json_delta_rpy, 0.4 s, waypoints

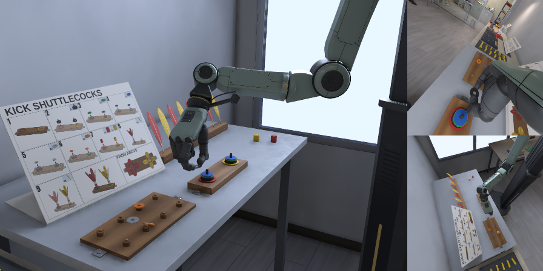R 251 433 914, -10 -6 -99, -43 90 -1, 10, tips 23 35 129, 24 75 130, 8 53 80, -14 50 70. Base. Camera -632 945 1344, 81 -49 -31, -52 -85 1

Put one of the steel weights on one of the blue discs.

{"arm": {"position": {"x": 22.2, "y": -46.6, "z": 5.6}, "rotation": {"roll": 3.6, "pitch": -5.7, "yaw": -0.4}, "grip": 0.00, "thumb": {"thumb_x": 0.0, "thumb_y": 2.7, "thumb_z": -1.0}, "index": {"index_x": 1.0, "index_y": -3.4, "index_z": -1.2}, "middle": {"middle_x": 0.0, "middle_y": 0.0, "middle_z": -1.3}, "ring": {"ring_x": 0.0, "ring_y": 0.0, "ring_z": -1.0}}}
